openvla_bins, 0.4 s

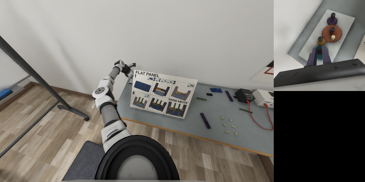R -11 -139 940, 56 30 77, 44 68 -58, 17. Base. Camera 684, 0 -65 -76

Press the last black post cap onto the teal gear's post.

128 127 126 128 128 128 69 128 128 128
